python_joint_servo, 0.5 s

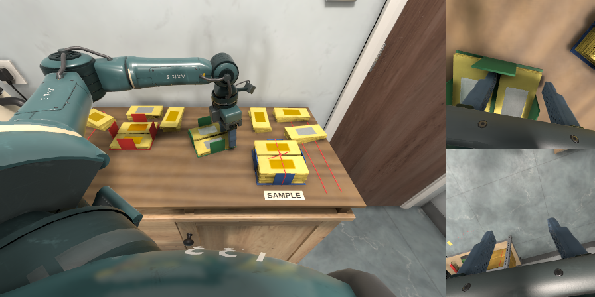R joints 119 100 -87 131 -72 116 -85, 252 -399 1039, 1 0 -100, 87 50 1, 76. L joints 88 60 -92 103 -93 83 10, 469 290 892, 6 -3 -100, -55 -83 -1, 66. Torso joints 348. Base. Head 35 45. Camera 96 47 1279, 58 40 -71, 57 -82 0
right.servo_j([2.071, 1.739, -1.520, 2.285, -1.264, 2.020, -1.480])
right.gripper.move(0.076)
left.servo_j([1.535, 1.043, -1.599, 1.794, -1.624, 1.449, 0.169])
left.gripper.move(0.066)
torso.move(0.348)
base.move(0.000, 0.000, 0.000)
head.move(0.610, 0.785)

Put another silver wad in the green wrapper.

right.servo_j([2.066, 1.744, -1.527, 2.291, -1.272, 2.011, -1.483])
left.servo_j([1.630, 1.154, -1.544, 1.736, -1.532, 1.593, -0.077])
left.gripper.move(0.076)
torso.move(0.352)
